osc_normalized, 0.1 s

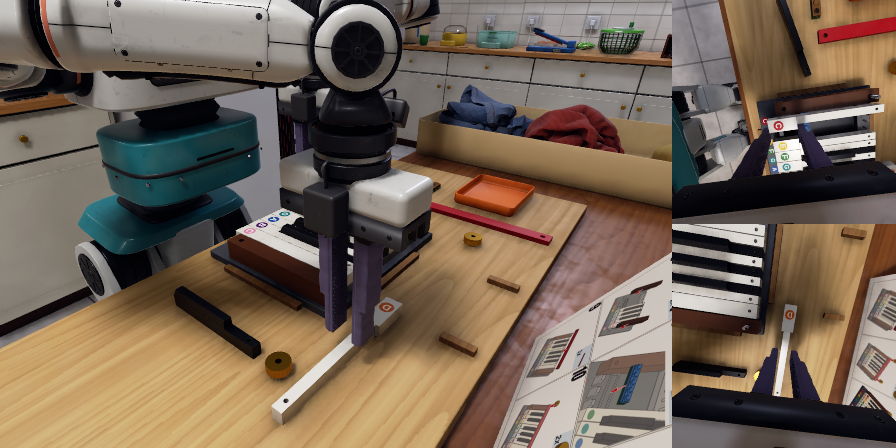R 574 -178 861, 0 0 -100, 100 -1 0, 22. L 351 43 876, 0 0 -100, 100 -1 0, 49. Base. Camera 767 -443 1145, -55 70 -46, 79 62 0

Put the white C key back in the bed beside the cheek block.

[0.000, -0.001, -0.016, 0.000, 0.000, 0.000, 0.65, 0.000, 0.000, -0.012, 0.000, 0.000, 0.000, 0.33, 0.000, 0.000, 0.000]
